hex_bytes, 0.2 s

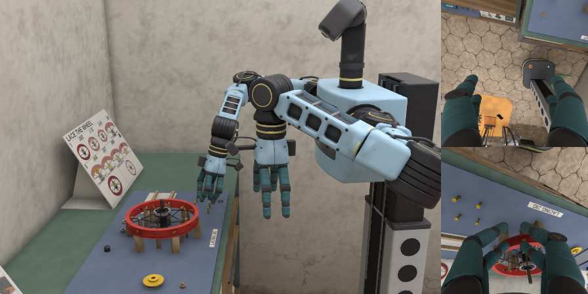R -55 577 1334, -26 95 -14, 28 -6 -96, 18, tips 19 -17 131, 19 17 131, -19 17 131, -19 -17 131. L 95 390 888, 0 100 0, -8 0 100, 112, tips 19 66 131, 19 -66 131, -19 -66 131, -19 66 131. Base. Camera 683, -1 30 95, 100 2 0

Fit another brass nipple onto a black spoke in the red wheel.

7E46CE7DB75DADFB58D7C800800800800800800800800800800800800800800800800800800000800800800800800800800800800800800800800800800
